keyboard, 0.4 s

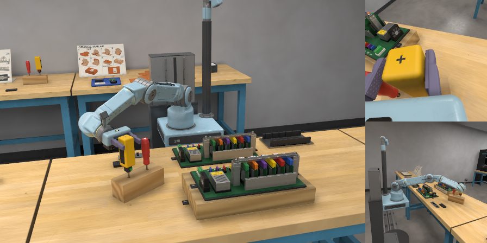R -212 484 1129, 70 17 -69, -70 0 -71, 60. Base. Camera 686, -1 33 94, 100 2 0

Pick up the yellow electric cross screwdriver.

> f1 x40
